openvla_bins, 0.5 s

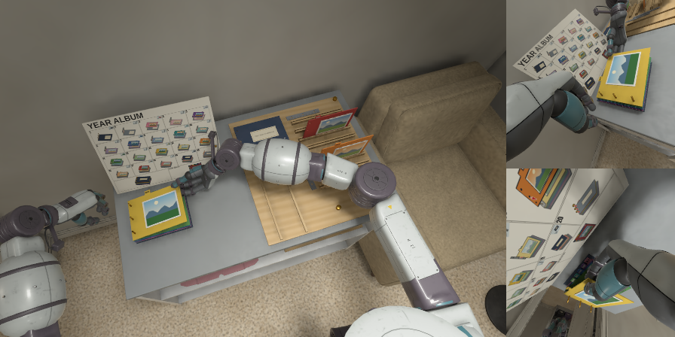R -270 64 1089, -94 35 -2, 15 45 88, 7, tips 22 44 153, 30 71 154, 6 72 154. L -511 155 1001, 1 43 90, -47 80 -38, 13, tips 21 -41 154, 30 -74 155, 6 -75 154. Base. Camera 1080, 0 -44 -90

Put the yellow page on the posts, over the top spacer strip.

128 130 130 130 141 122 28 128 128 128 128 128 128 127 129 128 130 128 128 128 128 128 28 128 128 128 128 128 128 128 128 128 128 128 128
